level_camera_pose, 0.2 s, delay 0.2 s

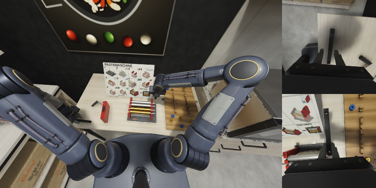R 115 608 417, 2 96 26, 100 0 -8, 15. L -471 699 250, 0 100 0, 10 0 100, 36. Base. Head -3 55. Camera 1595, 0 82 57, 100 0 0
R529652354502596526600500492015 L382675312500600500510500600036 B500500500 E500500

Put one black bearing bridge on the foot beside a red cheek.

R523642335502597526600500492000 L382675313
